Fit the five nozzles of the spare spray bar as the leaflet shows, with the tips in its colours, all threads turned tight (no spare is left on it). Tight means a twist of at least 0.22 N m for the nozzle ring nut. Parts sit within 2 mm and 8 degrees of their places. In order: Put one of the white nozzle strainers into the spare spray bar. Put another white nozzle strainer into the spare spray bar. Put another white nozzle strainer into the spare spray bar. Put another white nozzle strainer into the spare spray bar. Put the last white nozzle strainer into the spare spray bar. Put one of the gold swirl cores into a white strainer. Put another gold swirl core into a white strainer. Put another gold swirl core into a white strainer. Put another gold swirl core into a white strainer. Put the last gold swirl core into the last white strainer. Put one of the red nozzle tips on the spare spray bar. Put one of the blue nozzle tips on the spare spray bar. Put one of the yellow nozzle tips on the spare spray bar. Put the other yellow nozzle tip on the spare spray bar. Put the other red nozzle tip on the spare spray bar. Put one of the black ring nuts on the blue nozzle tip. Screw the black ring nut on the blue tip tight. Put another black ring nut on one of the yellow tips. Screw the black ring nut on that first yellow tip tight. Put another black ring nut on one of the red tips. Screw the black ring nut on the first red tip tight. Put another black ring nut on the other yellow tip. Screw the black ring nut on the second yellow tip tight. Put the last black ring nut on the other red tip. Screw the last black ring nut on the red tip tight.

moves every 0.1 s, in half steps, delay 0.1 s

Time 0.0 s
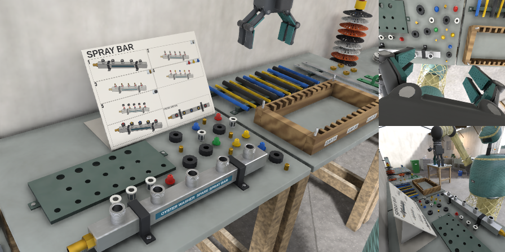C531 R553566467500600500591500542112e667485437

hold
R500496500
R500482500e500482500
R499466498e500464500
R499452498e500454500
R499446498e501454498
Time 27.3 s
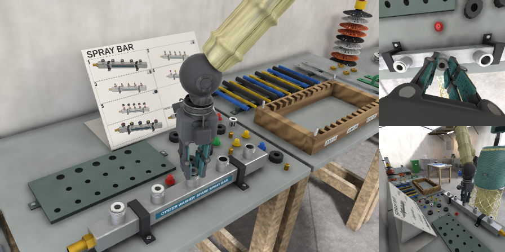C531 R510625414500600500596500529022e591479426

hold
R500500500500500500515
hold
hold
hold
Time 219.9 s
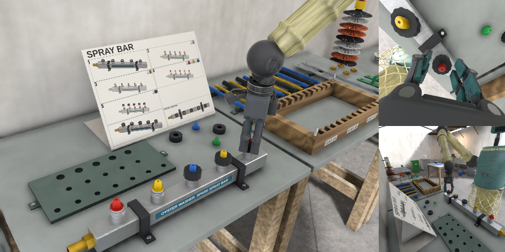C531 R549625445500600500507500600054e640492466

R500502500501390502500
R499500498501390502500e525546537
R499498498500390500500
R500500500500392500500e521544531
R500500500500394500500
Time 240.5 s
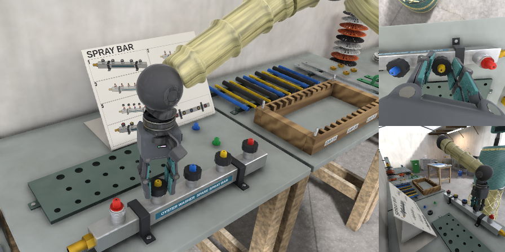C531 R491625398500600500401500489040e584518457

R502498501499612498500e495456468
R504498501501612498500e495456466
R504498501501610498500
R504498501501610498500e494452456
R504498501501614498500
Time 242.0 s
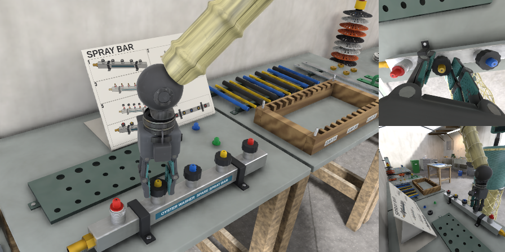C531 R491626399499600500600501502040e575482408

R503496497501586498500
R501496498
R501496498499508498500
hold
R501496498499502498514
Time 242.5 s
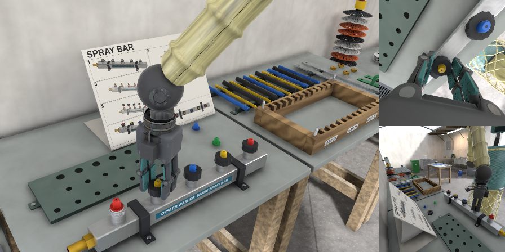C531 R491626398499600500589501455040e573480399

hold
hold
hold
R500502500500498500500
R500500500500466500500
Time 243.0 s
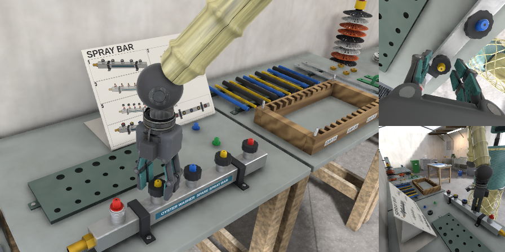C531 R491625398500600500589500454054e573480399

R502500499500420500500
R501500502500394500500e515524583
R501502502500388500500
R500500500500386500500
R499500498500386500500e516540585
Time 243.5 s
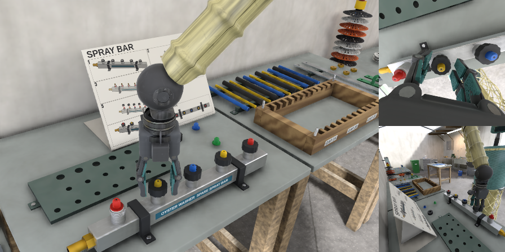C531 R491625398500600500594500534054e577486418

R499500498498386501500
R501500502498388501500e514546579
R500500500500388500500
R499500498500386500500e510550566
R499500498500386500500
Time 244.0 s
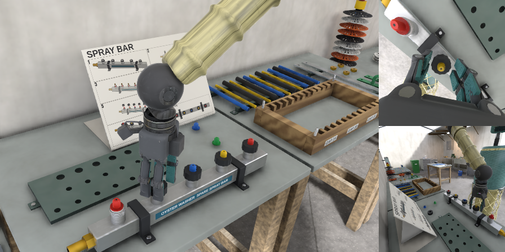C531 R491625398500600500515500599054e581498439

R500500500500388500500e510554559
R502500499500390500500
R502500499500392500500e509548545
R499500498500390500500
R499502498499390498500e504548536
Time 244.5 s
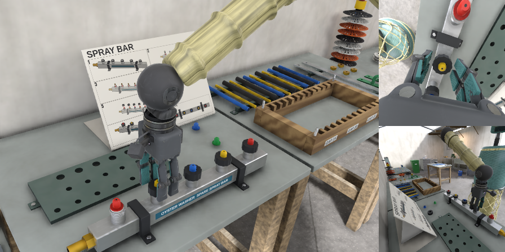C531 R491625398500600500422500563054e583511452

R500502500499392498500
R500500500498392501500e507542531
R499498498498394501500
R502500499500396500500e505540526
R499500498500396500500
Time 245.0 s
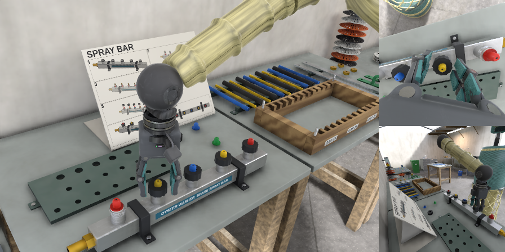C531 R491625398500600500406500467054e584523460

R499502498500396500500e504536522
R500500500500404500474
R502502499500440500500
hold
R502500499
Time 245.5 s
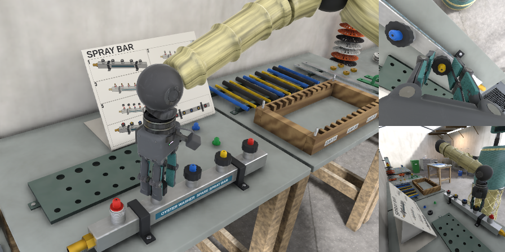C531 R491625398500600500455500411040e585528463

R502500499500508500500
R502500499500544500500e499494496
R502500499500582500500
R502500499500602500500e497468482
R502500499500606500500
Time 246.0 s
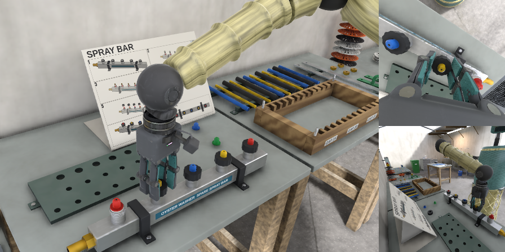C531 R491625398500600500423500436040e584525461

R502500501500608500500e498464480
R502500501500608500500
R502500501500610500500e497460474
R504500501502612499500
R504500501502610499500e495456466
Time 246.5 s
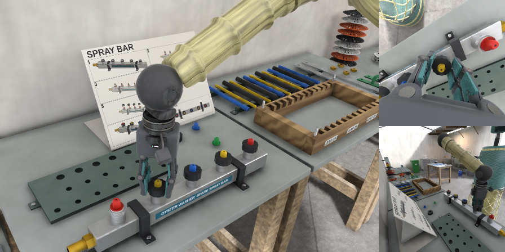C531 R491625398500600500404500530040e583514454

R504500501500612500500
R504500501500612500500e494452458
R504500501501612498500
R504500501501614498500e489450447
R506500498501618498500
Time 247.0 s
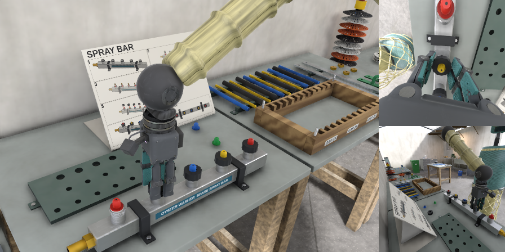C531 R490625398499600500476500597040e581502443

R506500498501620498500e487448433
R506500498501620498500
R506500498501622498500e486450421
R506500498501622498500
R503500497501622498500e483456411
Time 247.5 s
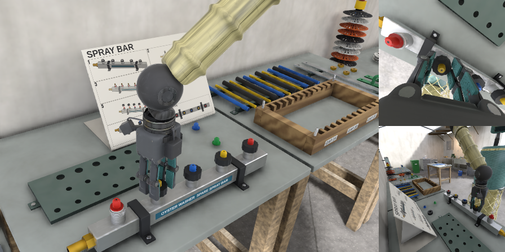C531 R491626398499600500576501565040e578489424

R503498497501624498500
R503498497501622498500e481466403
R503498497501620498500
R503498497501620496500e479478404
R501498498501586496500
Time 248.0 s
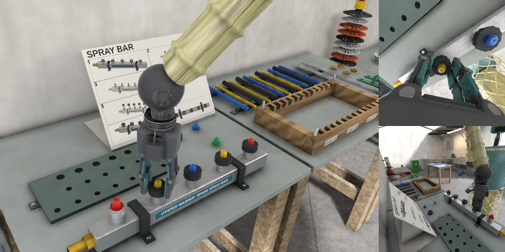C531 R491626398499600500591501459040e574480399

R501498498501540498500
hold
hold
R502498499499502498514
hold
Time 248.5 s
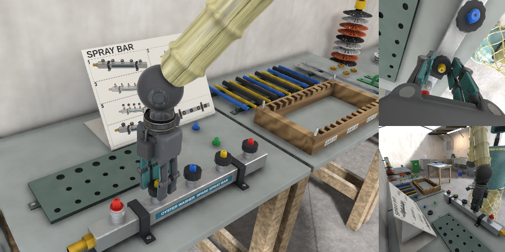C531 R491626398499600501577501436040e572479395

hold
hold
R500500500500486500500
R499500498500444500500e510510549
R500500500498404501500
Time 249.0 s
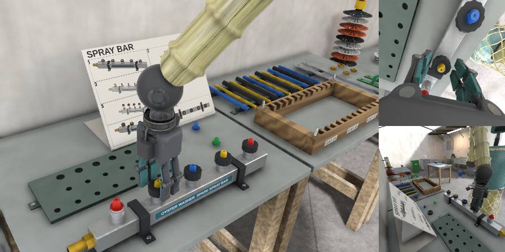C531 R491625398500600501582500443054e573480399

R501500502498388501500
R501500502500386500500e514528587
R499500498500388500500
R499500498500386500500
R500502500500386500500e514542581
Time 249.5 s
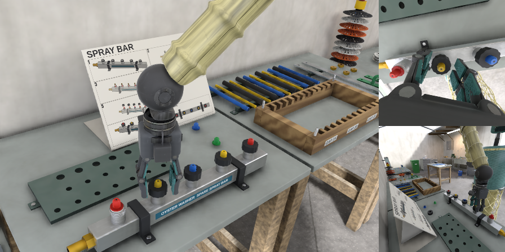C531 R491625398500600500590500543054e578488422

R500500500500388500500
R500500500498388501500e515548575
R499500498498388501500e513550569
R502500499500386500500e510552564
R502500499500386500500
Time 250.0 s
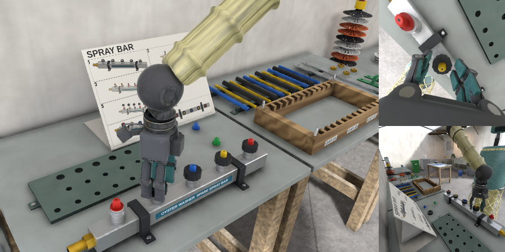C531 R491625398500600500506500600054e581501442

R499500498500388500500e508552552
R499500498500388500500
R500502500500390500500e505548540
R500500500500390500500
R499500498500392500500e505546534
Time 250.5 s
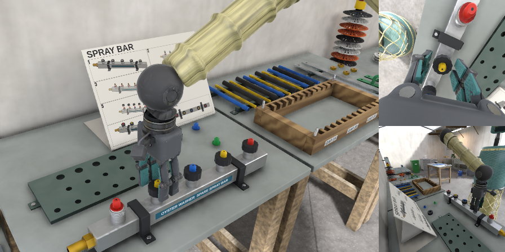C531 R491625398500600500416500554054e583514453

R499500498500392500500
R502502499500392500500e504544528
R500500500498392501500
R499500498498392501500e502538522
R499500498500398500474e502536520
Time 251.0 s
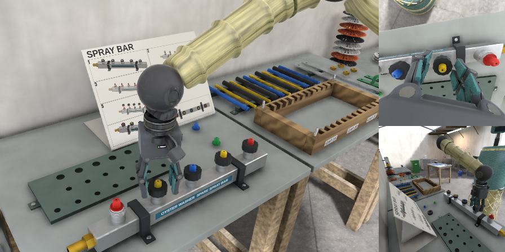C531 R491625398500600500410500457054e584525461

R500500500500428500500
R500502500500470500500
R502500499500494500500
hold
R502500499500532500500
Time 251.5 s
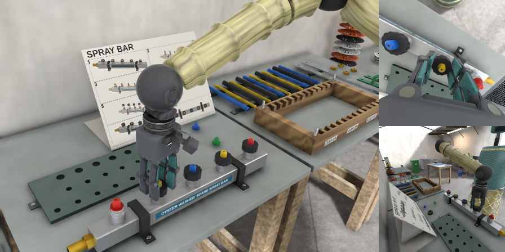C531 R491625398500600500436500423040e584528463

R502500499500574500500e499478488
R502500499500600500500
R502500499500608500500e498464480
R502500501502610499500
R504500501502612499500e497460474
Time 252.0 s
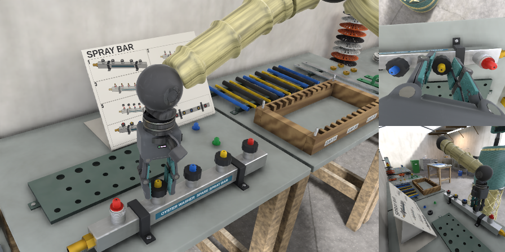C531 R491625398500600500401500488040e584519458

R504500501502612499500
R504500501500610500500e495456468
R504500501499612498500
R504500501501614498500e492452458
R504500501501616498500
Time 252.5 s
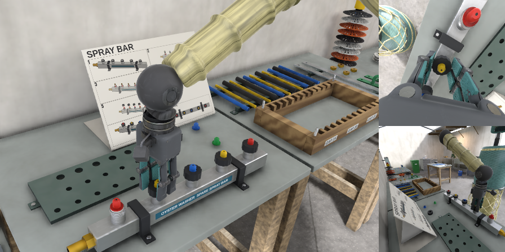C531 R491626398499600500438500578040e582508449

R504500499501616498500e492450448
R504500499501616498500
R504500499501618498500e488448437
R504500499501620498500
R504500499501620498500e485448425
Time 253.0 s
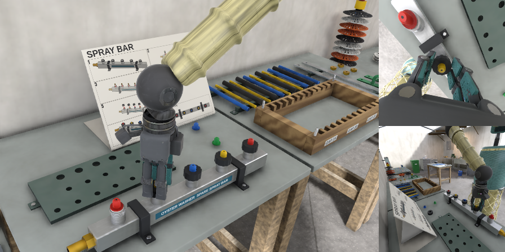C531 R491626398500600499539501592040e580495433

R504500499501622498500
R504500499501622498500e484454413
R504500499501622498500e483460411
R504500499501614498500
R504498499501600498500e484474419
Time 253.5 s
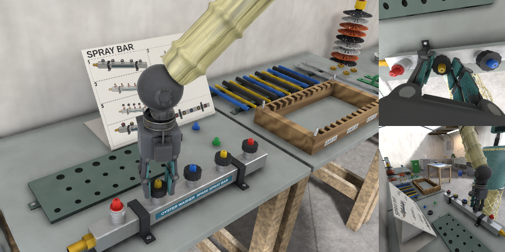C531 R491626398499600499600501506039e576484412

R502498499501572498500
R502498499501536498500
hold
hold
R502498501500508500513
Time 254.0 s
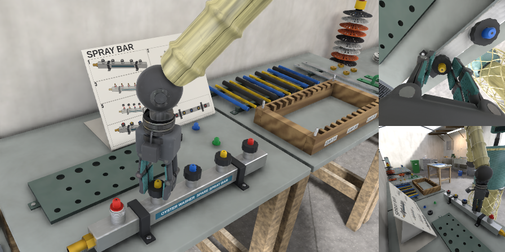C531 R491626398500600500595500469040e574482405

hold
R502498499
hold
R500498500
R500482500
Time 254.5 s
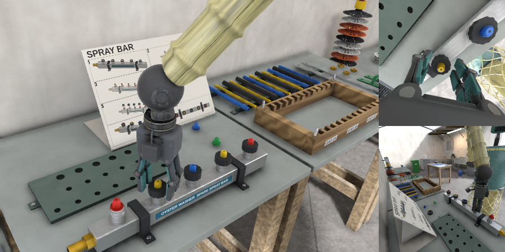C531 R491626398500600500594500466054e574481404

R501468504
R502468516500496500500e520490519
R503478534500488500504
R504492565500476500500
R507502592500462500500
